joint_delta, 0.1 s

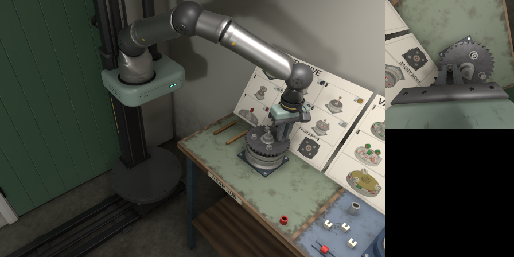R joints -1 57 28 61 -26 67 52, 692 173 911, 1 0 -100, -41 -91 0, 13. Torso joints 510. Base. Camera 1063 -514 1559, -59 48 -65, 62 78 1

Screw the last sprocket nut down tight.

R482493461500534493776494 B500500500
